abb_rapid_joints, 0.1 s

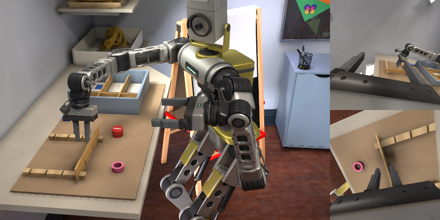R joints 89 1 -81 52 -94 86 -8, 563 38 127, 8 17 -98, 85 -52 -2, 26. L joints 14 46 52 121 -81 82 -15, 380 377 369, 83 -55 -7, -56 -83 -1, 110. Torso joints 352. Base. Camera 688 1212 859, -31 -82 -48, -93 36 -1
T_ROB_R: MoveAbsJ [88.8,0.6,-80.7,51.5,-94.4,86.1,-7.7], vmax, fine, tool0;
T_ROB_R: g_MoveTo 26.4;
T_ROB_L: MoveAbsJ [13.7,45.6,51.7,121.3,-80.7,81.9,-15.3], vmax, fine, tool0;
T_ROB_L: g_MoveTo 110.0;
Set_torso [351.6];
Set_base [0.0,0.0,0.0];

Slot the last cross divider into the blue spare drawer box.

T_ROB_R: MoveAbsJ [89.2,-5.5,-81.0,41.7,-94.3,85.8,-15.0], vmax, fine, tool0;
T_ROB_L: MoveAbsJ [13.8,45.6,51.7,121.2,-80.6,81.9,-15.4], vmax, fine, tool0;
